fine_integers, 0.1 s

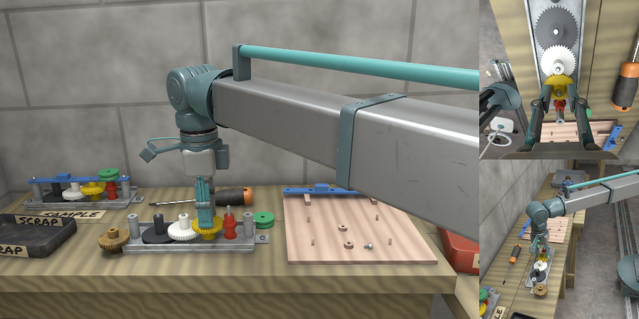R 724 557 47, 0 -1 -100, 100 0 0, 30. Base. Camera 104 440 381, 93 8 -35, 7 -100 -5
72358,55659,4729,22171,22154,-49,3007,0,0,0

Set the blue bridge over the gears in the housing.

72358,55659,5829,22171,22155,-51,3007,1,-16,0
